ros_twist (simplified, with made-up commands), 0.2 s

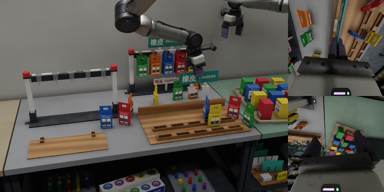R 431 -329 1155, 0 1 -100, 8 -100 -1, 94. L 268 0 1042, -6 -26 -96, -97 24 0, 3. Base. Camera -835 868 1583, 80 -42 -43, -46 -89 0

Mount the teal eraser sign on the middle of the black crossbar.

right_twist: {linear: {x: 0.000, y: 0.000, z: 0.000}, angular: {x: 0.00, y: 0.00, z: 0.00}}
right_gripper: {position: 0.094}
left_twist: {linear: {x: 0.051, y: 0.220, z: 0.091}, angular: {x: 0.00, y: 0.00, z: 0.00}}
left_gripper: {position: 0.000}
cmd_vel: {linear: {x: 0.000, y: 0.000}, angular: {z: 0.00}}
